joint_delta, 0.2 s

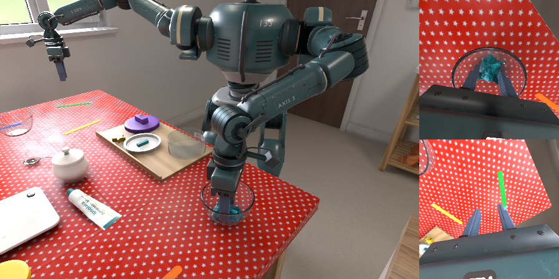R joints 41 123 -76 74 -56 71 3, 121 -736 896, 1 0 -100, -82 -58 -1, 38. L joints 92 7 -114 60 104 -71 -42, 558 39 776, 1 0 -100, 100 -5 1, 41. Torso joints 295. Base. Camera 983 105 1196, -84 -21 -50, -25 97 0

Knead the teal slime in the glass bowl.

R500500499501500499500500 L518505502510511490322514 T501 B500500500
